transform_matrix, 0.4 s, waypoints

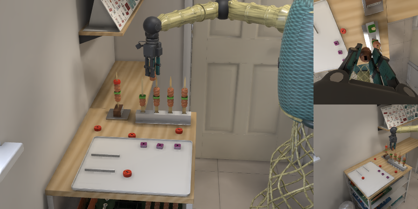R 780 -142 292, 0 1 -100, -37 -93 -1, 31. Base. Camera 287 1757 1049, 22 -88 -43, -97 -24 0
matrix: 0.928 -0.372 -0.001 0.780 -0.372 -0.928 0.008 -0.142 -0.004 -0.007 -1.000 0.292; gripper: 0.031
base: 0.000 0.000 0.000

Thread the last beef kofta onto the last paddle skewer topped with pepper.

matrix: 0.971 -0.241 0.002 0.823 -0.241 -0.971 0.003 -0.168 0.001 -0.004 -1.000 0.308; gripper: 0.021
